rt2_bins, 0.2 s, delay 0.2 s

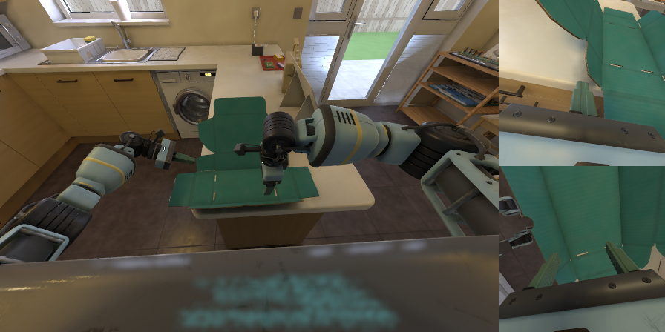R 415 -74 94, 16 5 -99, 99 2 16, 82. L 573 206 27, 6 -86 -51, -100 -4 -7, 0. Base. Head -3 49. Camera 98 -4 524, 66 -4 -75, -6 -100 0

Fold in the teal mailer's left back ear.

0 138 131 104 125 135 129 59 128 128 128 128 128 128 254 128 128 128 128 128
